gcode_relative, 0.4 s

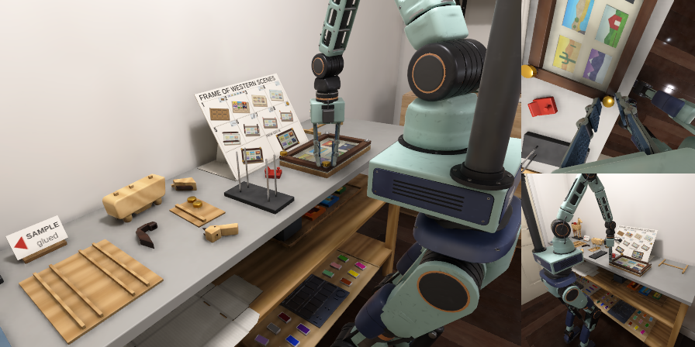R 367 -116 62, 0 0 -100, -80 -60 0, 33. Base. Camera -167 747 477, 63 -66 -41, -74 -66 -6

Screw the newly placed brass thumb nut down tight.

G91 G1 X-0.1 Y0.2 Z-0.7 A-0.2 B0.0 C51.1 S33.2
